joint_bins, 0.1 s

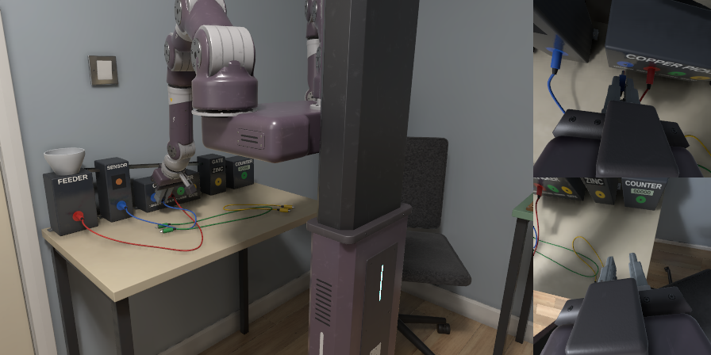R joints 40 37 29 120 -53 -38 -9, 382 -313 183, 54 20 -82, 35 -94 0, 26. L joints -18 55 50 63 25 -27 -8, 539 78 59, 60 0 -80, 1 -100 0, 12. Torso joints 798. Base. Camera -561 684 455, 69 -68 -26, -70 -71 0

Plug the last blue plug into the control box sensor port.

128 128 128 128 128 128 128 71 128 130 126 127 129 130 126 0 128 128 128 128
